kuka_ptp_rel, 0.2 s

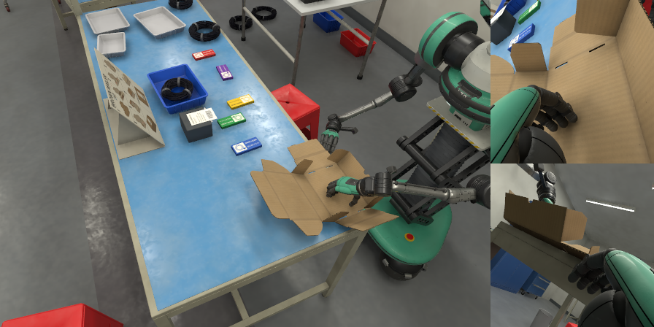R joints 1 14 10 62 127 -73 -125, 432 -215 668, 58 64 -51, 35 37 86, 63, tips 15 8 124, 21 86 125, 4 85 126, -13 86 122, -28 88 109. L joints 47 20 -40 73 63 -68 -45, 564 53 767, 1 0 -100, -34 94 -1, 56, tips 15 -10 124, 21 -80 125, 4 -82 125, -12 -84 122, -28 -86 109. Torso joints 235. Base. Camera 1191 567 1794, -26 -59 -76, -92 39 1

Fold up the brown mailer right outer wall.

R: PTP_REL {A1 5.60, A2 -0.07, A3 -0.71, A4 -6.34, A5 -0.89, A6 -0.61, A7 -0.87}
R: GRIP(62.9)
L: PTP_REL {A1 -0.07, A2 0.08, A3 0.01, A4 0.21, A5 -0.03, A6 -0.01, A7 0.09}
L: GRIP(55.2)
